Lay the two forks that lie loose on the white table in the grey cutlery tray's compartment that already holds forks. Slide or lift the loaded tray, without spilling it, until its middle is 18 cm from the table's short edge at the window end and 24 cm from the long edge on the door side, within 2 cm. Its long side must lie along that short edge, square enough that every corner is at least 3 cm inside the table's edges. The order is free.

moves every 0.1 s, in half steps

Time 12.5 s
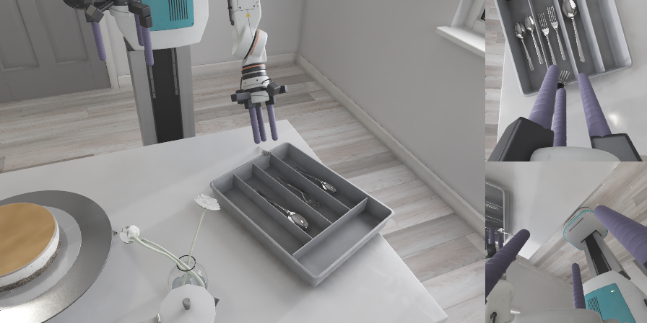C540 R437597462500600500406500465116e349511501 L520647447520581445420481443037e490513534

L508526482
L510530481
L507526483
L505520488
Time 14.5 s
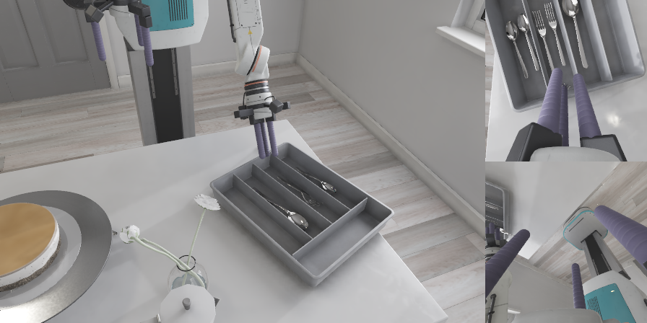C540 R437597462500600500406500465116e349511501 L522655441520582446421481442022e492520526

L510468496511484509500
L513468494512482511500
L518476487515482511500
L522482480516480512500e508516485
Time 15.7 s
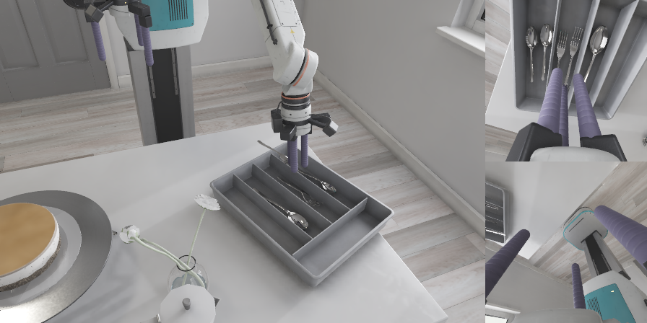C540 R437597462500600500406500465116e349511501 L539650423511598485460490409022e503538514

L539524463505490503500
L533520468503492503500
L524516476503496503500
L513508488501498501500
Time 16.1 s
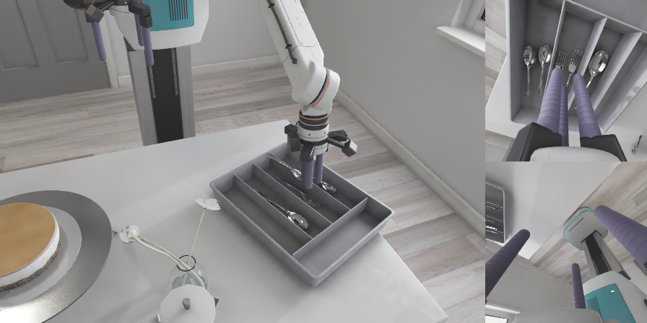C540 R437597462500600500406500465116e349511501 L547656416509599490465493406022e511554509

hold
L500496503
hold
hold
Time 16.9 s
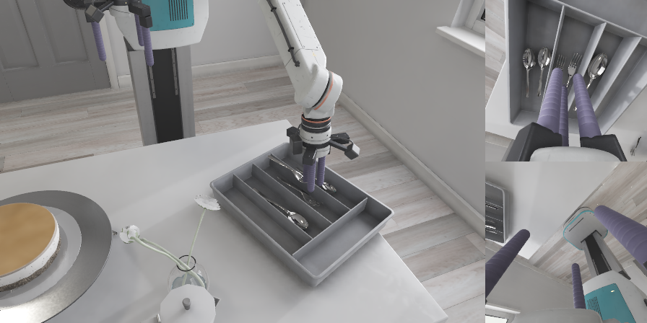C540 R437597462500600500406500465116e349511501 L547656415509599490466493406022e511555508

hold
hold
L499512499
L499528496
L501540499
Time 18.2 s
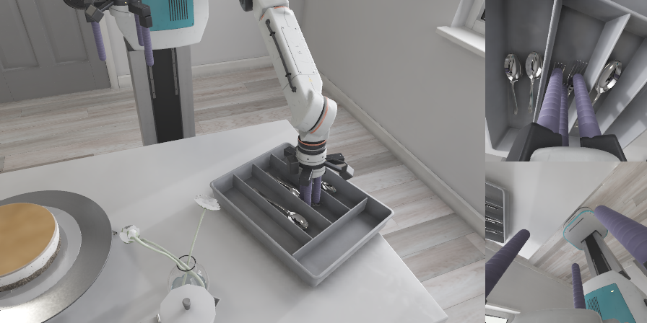C540 R437597462500600500406500465116e349511501 L547670414509599490466493406022e512566506

hold
hold
hold
hold
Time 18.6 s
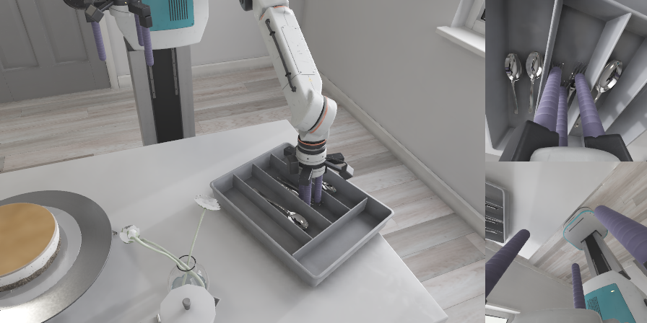C540 R437597462500600500406500465116e349511501 L547670414509599490466493406028e512565506

L500478503
L500456503
L498434504499498501500
L498426507500494503537
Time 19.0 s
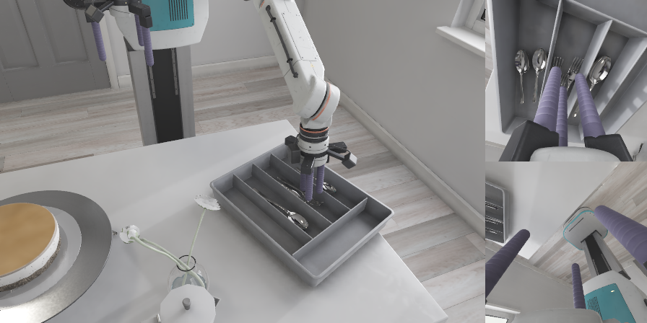C540 R437597462500600500406500465116e349511501 L547662414509599489466493406028e511559507

L498432515504484504500
L497448521505474506540
L496468522505470506540
L496482522505468506540
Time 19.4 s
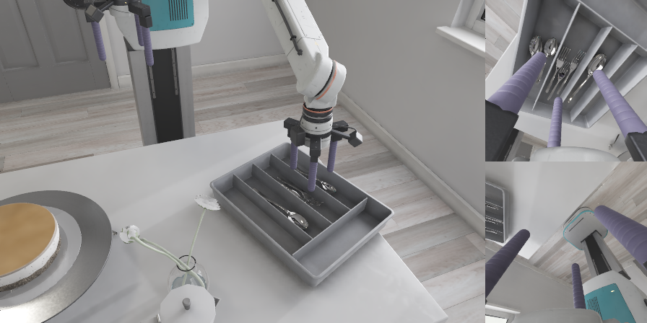C540 R437597462500600500406500465116e349511501 L546650418506600494486495401101e511552509

L493494522505468509529
L493498522505468509500
L495502521505472506500
L496506520504476504500
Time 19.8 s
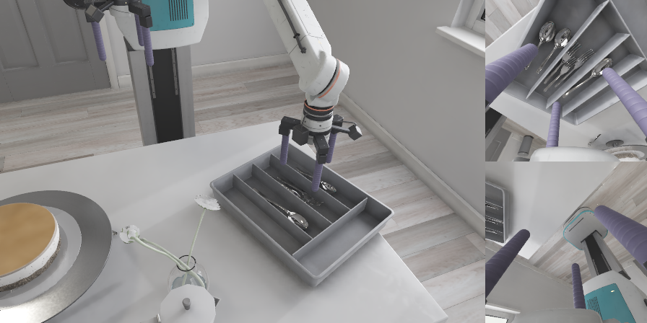C540 R437597462500600500406500465116e349511501 L545650422502600498508498400116e511551510

L496510517504482504500
L499512511503488503500
L500508506
hold
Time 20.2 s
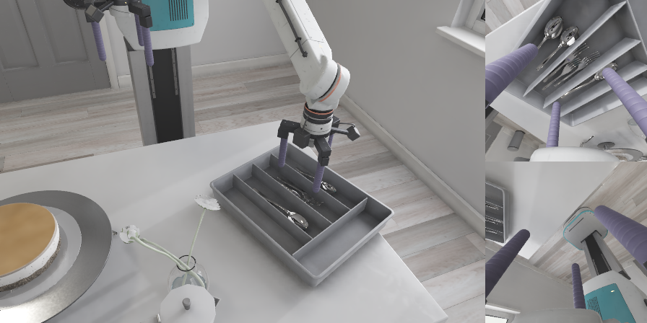C540 R437597462500600500406500465116e349511501 L545653424500600500518500402116e511552509

hold
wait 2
L501514504
L500530506
L500534506
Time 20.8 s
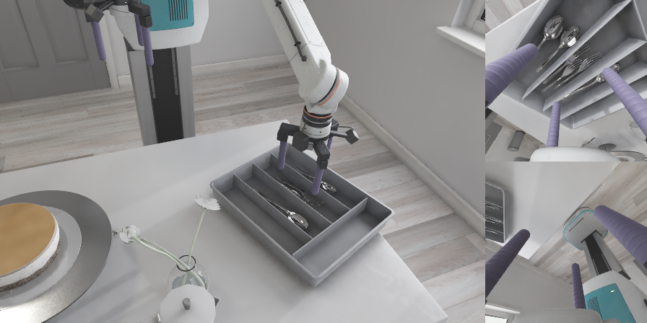C540 R437597463500600500406500465116e349511501 L545655424500600500517500402116e511554509

L500532503
L500532503
L500530503
L501526501
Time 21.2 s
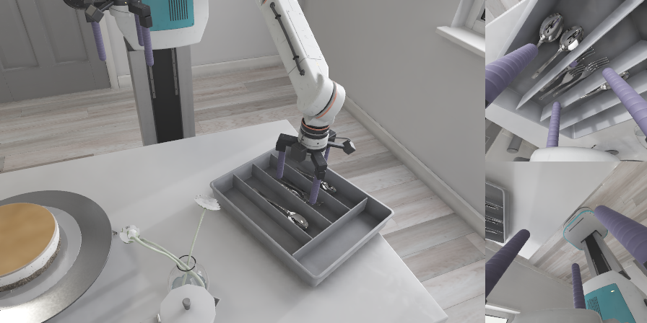C540 R437597462500600500406500465116e349511501 L544663424500600500517500402116e512558508

L500524503
L499512501
L497500500
hold
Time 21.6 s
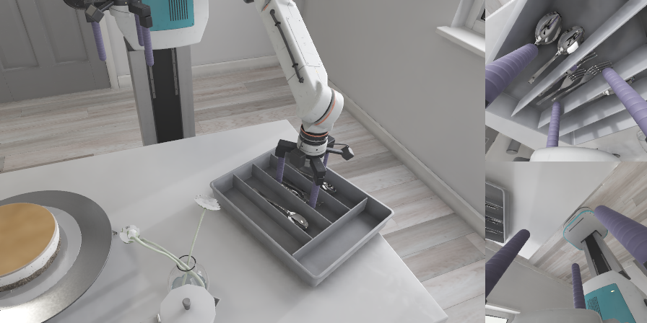C540 R437597462500600500406500465116e349511501 L544667423500600500517500402116e512561507

hold
L498498504499500501465
hold
hold
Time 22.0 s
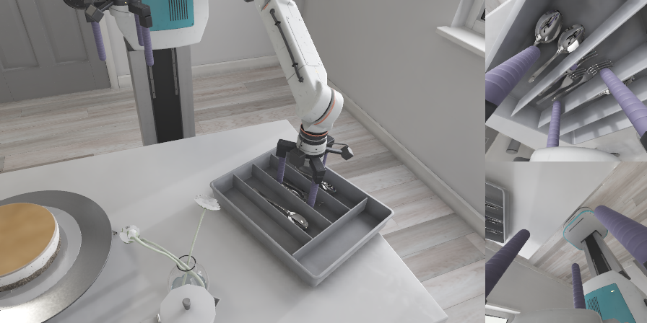C540 R437597462500600500406500465116e349511501 L544667424500600500517500402109e512560507

L500498503
L500498503500500500500
hold
hold
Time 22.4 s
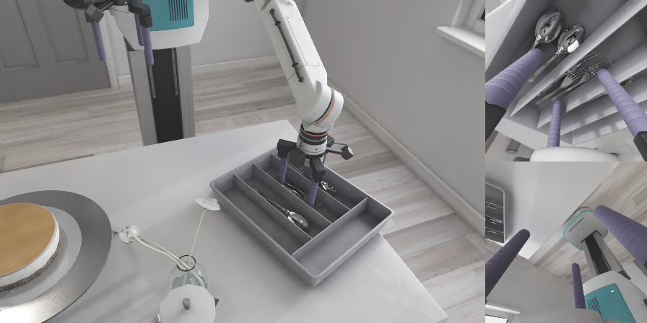C540 R437597462500600500406500465116e349511501 L544667424500600500518500402100e512560507

hold
L492498518500502500500
L484498536500508500500
L476498551500514500500
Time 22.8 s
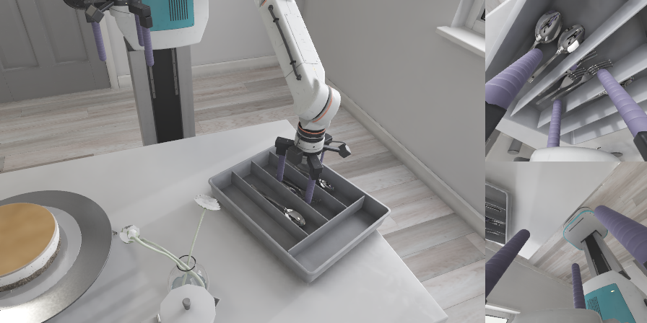C540 R437597462500600500406500465116e349511501 L543667427500600499515500401100e510555508

L473498556501516499500
L472498559501520499500
L475498559501522499500
L475498557501522499500
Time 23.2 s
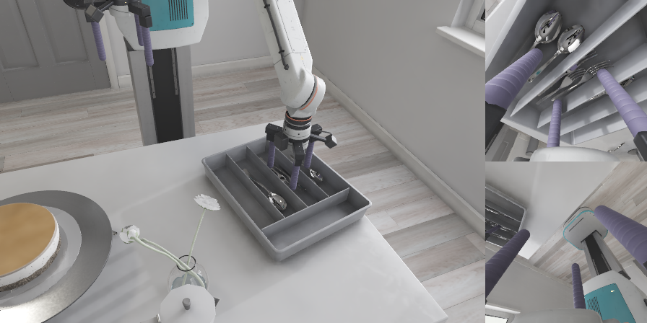C540 R437597462500600500406500465116e349511501 L536667439500600499500499400100e506543512

L474498555501520499500
L476498554501518499500
L477498550501516499500
L482498540503512500500
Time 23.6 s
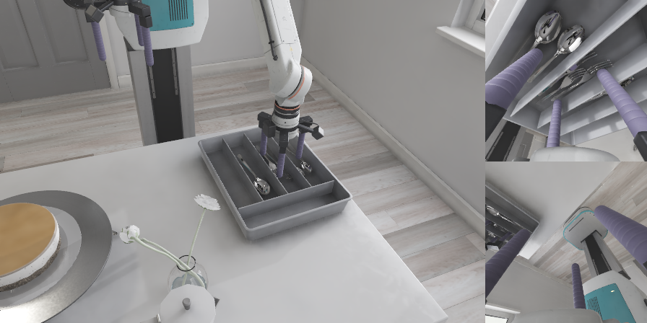C540 R437597462500600500406500465116e349511501 L531667451500600499486499401100e504534517

L486498529
L492498515501502501500
L498498507e493506495
Le495508494
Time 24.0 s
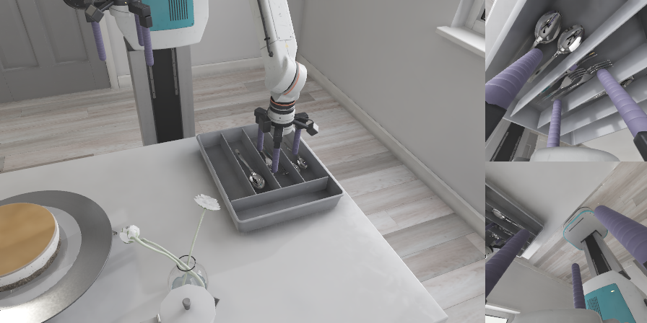C540 R437597462500600500406500465116e349511501 L529667454500600499484499401100e502532518

hold
R499500501 L500498503503500500516
R492510494493498498500e485516489
R483524483485496495500e466530482
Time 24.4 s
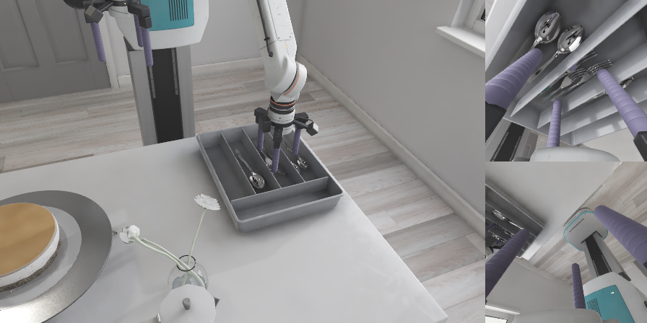C540 R436598462500600498407500464116e347513501 L529667454500600499484499401101e502532518

R473538470475492493500e454532490
R465548461469490493500e450528501 L499494501500500500500
R463552461468490491500e450526507 L500476503
R463552461465490491500 L501452504
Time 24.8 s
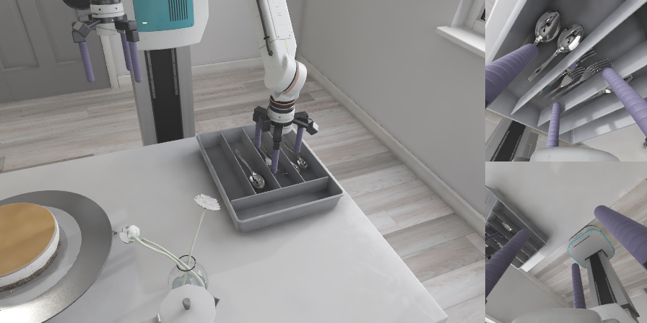C540 R429608453507597478409497459116e336519501 L529665454500600500484500401116e501531518

R463550461464490489500 L508432512
R463548461465490491500 L517424522
R467546463466490492500 L532432539
R471542467469492493500 L543450555
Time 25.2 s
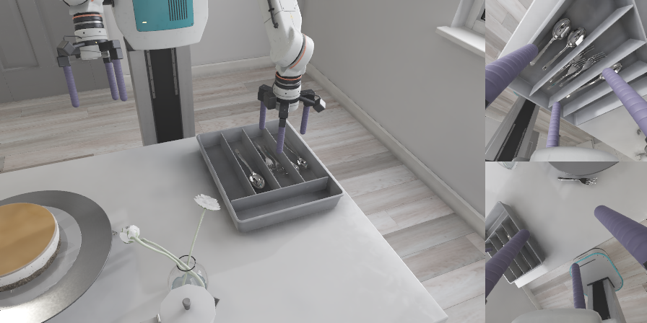C540 R421620444517588455412492453116e325527503 L533650459500600499484500401116e501520526

R473538470472492493500 L550464560
R472538471472492493500 L552474561
R471538470472492493500 L549480561
R474538467473494494500 L547482562
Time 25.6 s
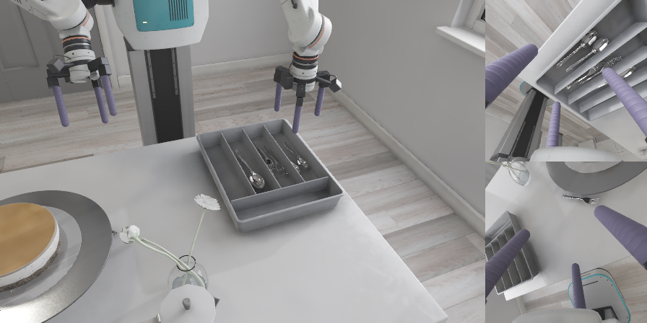C540 R415629437525575439415487449116e315537503 L544644472500600499484499401116e507513535

R475538466475494493500e461576492 L547486562
R477540462475494493500e458590495 L550488562
R480546453476494494500e469588490 L551488564
R485550447476494494500e484574482 L555488568
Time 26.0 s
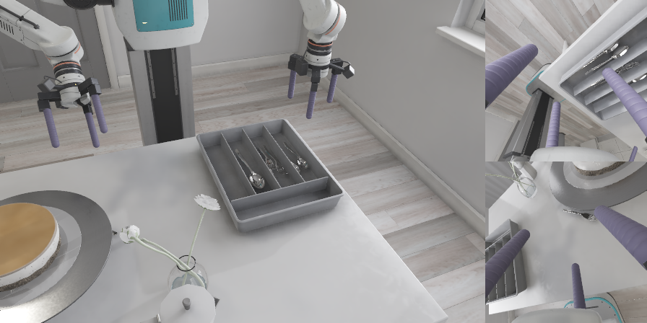C540 R411637429532563429417483448116e307555502 L553641484500600499484499401116e513508543

R489548446480494496500e507542472 L558490571
R496544447485496498500e526514460 L558492571
R503536452489498497500e532508458 L559492573
R506528462492498497500e523510466 L559490573
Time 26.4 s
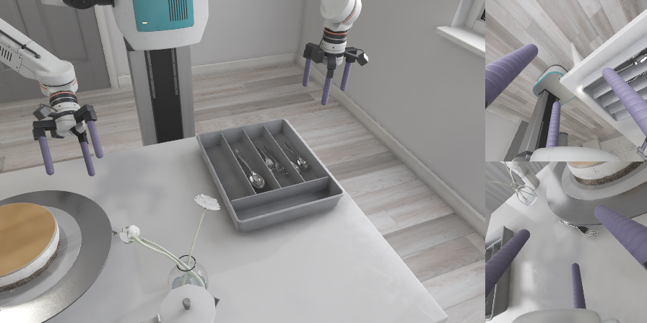C540 R409649416536552423418478447116e310561495 L568639501500600499483499401116e521505552

R504516475e518510476 L551492567
R501506489e508504488 L538494549
Re507500493 L522496531
hold
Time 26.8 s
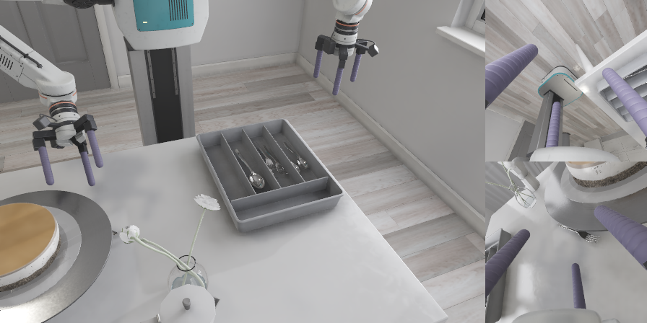C540 R410652412537550422418478447116e312562492 L576638512500600499484499401116e526504559

hold
hold
hold
hold
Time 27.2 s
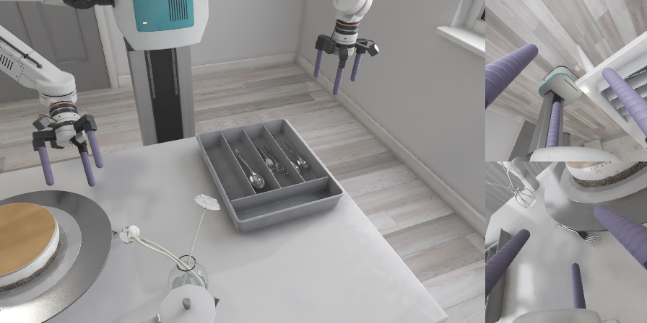C540 R410652412537550422418478447116e312562492 L576638512500600500484500401116e525504559

R500494503
hold
R500496503
hold
hold
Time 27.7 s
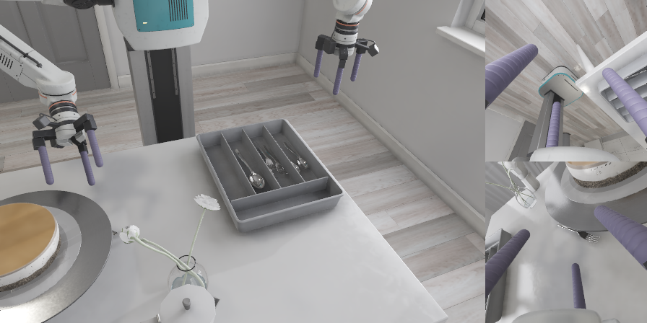C540 R410651412537550422418478447116e312562492 L576638512500600500484500401116e525504559

R505506488
R510516475
R513520467
R513520464
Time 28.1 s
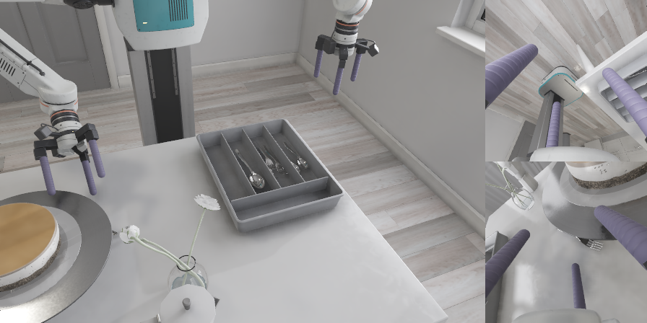C540 R412655406537550422418478447116e317562488 L576638512500600500484500401116e525504559

R512520465 L501498504
R512520468 L501498504
R511516474
R510514481
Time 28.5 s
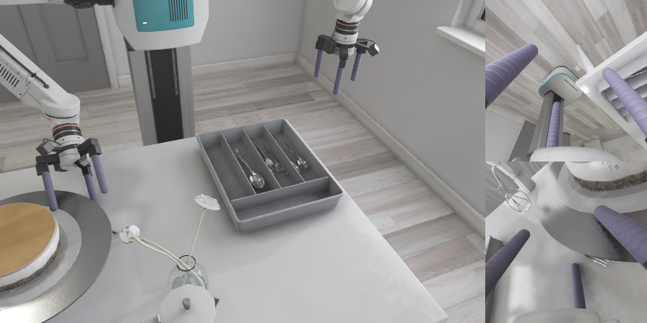C540 R415660399537550422418478447116e324563482 L576638512500600500484500401116e525504559

R508512485
R509508489
R512504508
R514500528e506504495
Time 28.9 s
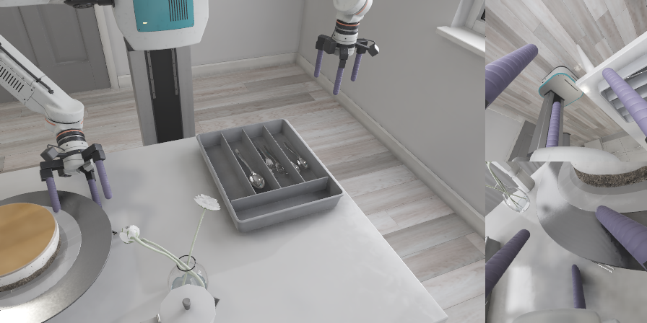C540 R417662397537550422418478447116e327564479 L576638512500600500484500401116e525504559

R517500541505500503500e509492495
R520502544512500505500
R522504537515500508500
R521506530516500509500
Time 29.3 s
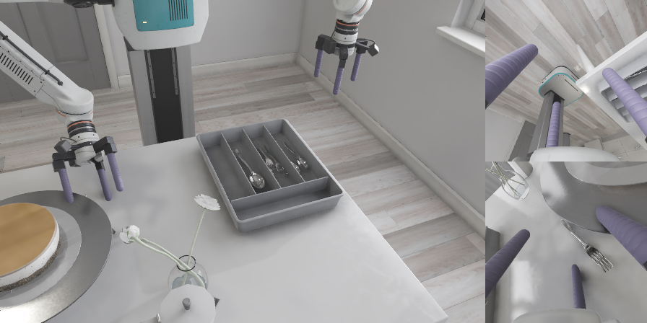C540 R422663406535559427419479445116e331559477 L576638512500600500484500401116e526503559

R524506530519500510500
R524506527521500508500
R524504524518500505500
R520504520515500505500
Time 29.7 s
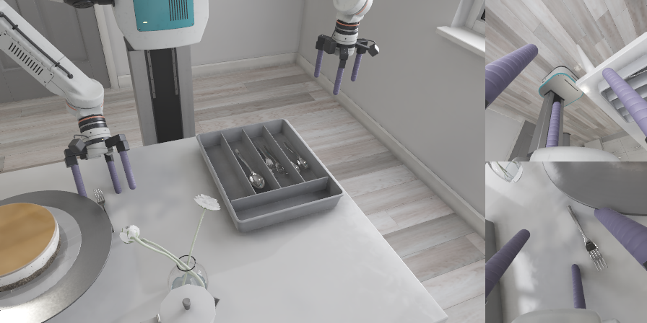C540 R427664411531570435421481442116e341550475 L577638512500600500484500401116e526503558

R516504515512500505500
R515500514510500505497
R506484513507502502500
R495468510504500502474e502470514
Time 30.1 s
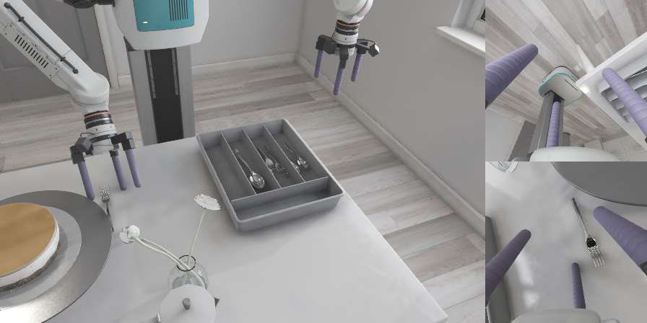C540 R429662414528575440421483441108e348543475 L577638512500600500484500401116e526503559

R484472512509498508500e517454519
R478482514516498512474e547438520
R479490513519496515500e567434518
R482496510519496515481e580438517
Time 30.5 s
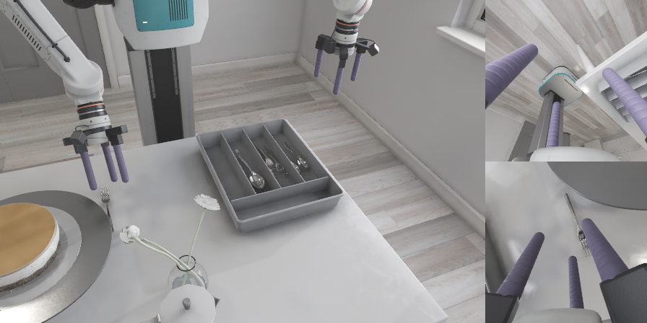C540 R424659417523584450424483437065e355531480 L576638512500600500484500401116e525503559

R484500509515498514500e584448516
R487498506511498509500e580460515
R487500506509498508500e571470514
R488502508509498508500e569478511
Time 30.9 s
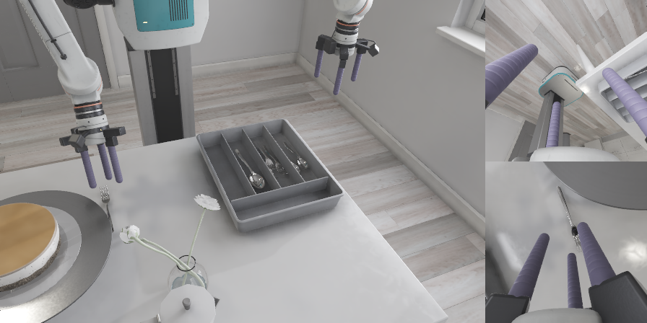C540 R421660418517589458427483434055e370522483 L577638512500600500484500401116e525504559

R490500504509500508488e558486508
R490500504508500509500e534496502
R490504506509498508500e502508493
R488504508509498508500e468518485
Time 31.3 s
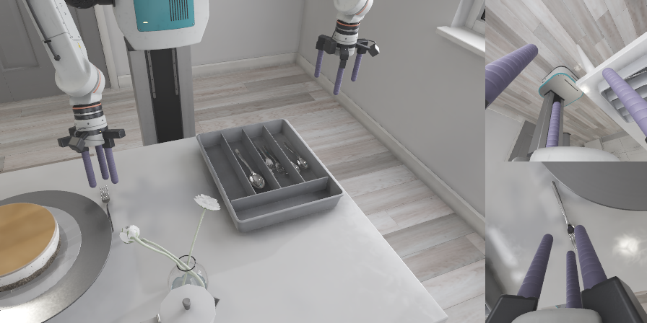C540 R420660418513592464428483432043e377520485 L577638512500600500484500401116e525504559

R488504508509498508496
R490504506508500506500
R493502504507500505500
hold
